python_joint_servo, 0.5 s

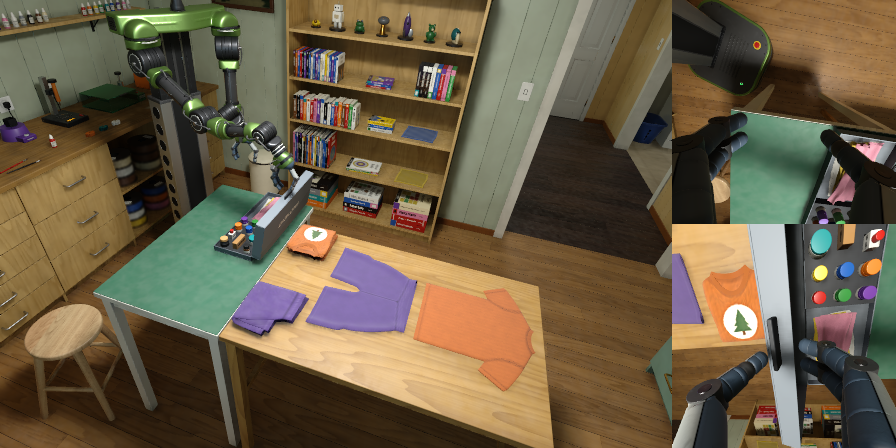R joints -5 56 47 11 -59 165, 840 -134 1039, 8 3 -100, -95 -31 -9, 34, tips 0 -26 146, 12 25 147, -12 25 147. L joints -42 0 124 -37 -102 -130, 406 19 962, 0 0 -100, 92 39 0, 80, tips 0 49 145, 12 -48 147, -12 -48 147. Torso joints 658. Base. Camera 1859 -1161 1895, -48 66 -58, 78 62 6
right.servo_j([-0.088, 0.973, 0.817, 0.189, -1.023, 2.876])
right.gripper.move(0.034)
right.move_thumb(0.000, -0.026, 0.146)
right.move_index(0.012, 0.025, 0.147)
right.move_middle(-0.012, 0.025, 0.147)
left.servo_j([-0.728, 0.007, 2.160, -0.639, -1.774, -2.269])
left.gripper.move(0.080)
left.move_thumb(0.000, 0.049, 0.145)
left.move_index(0.012, -0.048, 0.147)
left.move_middle(-0.012, -0.048, 0.147)
torso.move(0.658)
base.move(0.000, 0.000, 0.000)

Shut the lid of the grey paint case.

right.servo_j([-0.087, 0.988, 0.714, 0.202, -0.936, 2.855])
left.gripper.move(0.081)
left.move_thumb(0.000, 0.050, 0.145)
